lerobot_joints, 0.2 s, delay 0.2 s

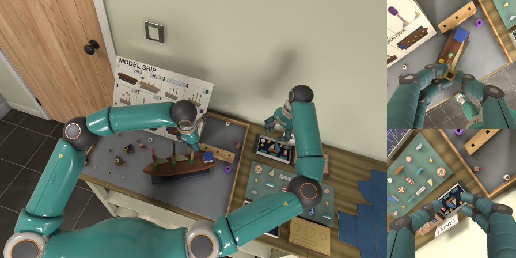R joints 139 99 -97 71 104 -105 -33, 486 -543 1046, 1 0 -100, 83 55 1, 29, tips 0 -24 145, 12 23 147, -12 23 147. L joints 147 17 -72 69 -72 92 -58, 418 -201 1072, 14 -14 -98, -82 -57 -3, 3, tips 0 12 145, 12 -13 147, -12 -4 146. Torso joints 377. Base. Camera -24 -143 1839, 55 -8 -83, -2 -100 8
{"right_j1.pos": 138.8, "right_j2.pos": 99.1, "right_j3.pos": -97.2, "right_j4.pos": 70.7, "right_j5.pos": 104.0, "right_j6.pos": -105.3, "right_j7.pos": -32.9, "right_grip.pos": 23, "right_thumb_x.pos": 0.0, "right_thumb_y.pos": -23.6, "right_thumb_z.pos": 145.5, "right_index_x.pos": 11.5, "right_index_y.pos": 22.6, "right_index_z.pos": 147.0, "right_middle_x.pos": -11.5, "right_middle_y.pos": 22.7, "right_middle_z.pos": 146.6, "left_j1.pos": 146.9, "left_j2.pos": 16.7, "left_j3.pos": -71.8, "left_j4.pos": 69.2, "left_j5.pos": -72.0, "left_j6.pos": 91.8, "left_j7.pos": -57.5, "left_grip.pos": 3, "left_thumb_x.pos": 0.0, "left_thumb_y.pos": 11.9, "left_thumb_z.pos": 145.3, "left_index_x.pos": 11.5, "left_index_y.pos": -12.9, "left_index_z.pos": 147.0, "left_middle_x.pos": -11.5, "left_middle_y.pos": -4.3, "left_middle_z.pos": 145.6, "t1.pos": 376.7, "forward.pos": 0.0, "left.pos": 0.0, "turn_left.pos": 0.0}

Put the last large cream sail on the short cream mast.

{"right_j1.pos": 138.9, "right_j2.pos": 99.1, "right_j3.pos": -97.2, "right_j4.pos": 70.8, "right_j5.pos": 104.0, "right_j6.pos": -105.3, "right_j7.pos": -32.9, "right_grip.pos": 23, "right_thumb_x.pos": 0.0, "right_thumb_y.pos": -23.7, "right_thumb_z.pos": 145.5, "right_index_x.pos": 11.5, "right_index_y.pos": 23.5, "right_index_z.pos": 146.9, "right_middle_x.pos": -11.5, "right_middle_y.pos": 22.4, "right_middle_z.pos": 146.5, "left_j1.pos": 146.9, "left_j2.pos": 12.1, "left_j3.pos": -72.3, "left_j4.pos": 59.8, "left_j5.pos": -72.0, "left_j6.pos": 93.2, "left_j7.pos": -63.4, "left_grip.pos": 0, "left_thumb_x.pos": 0.0, "left_thumb_y.pos": 1.9, "left_thumb_z.pos": 141.3, "left_index_x.pos": 11.5, "left_index_y.pos": 1.0, "left_index_z.pos": 141.3, "left_middle_x.pos": -11.5, "left_middle_y.pos": -3.0, "left_middle_z.pos": 145.5, "t1.pos": 376.7, "forward.pos": 0.0, "left.pos": -0.1, "turn_left.pos": 0.0}
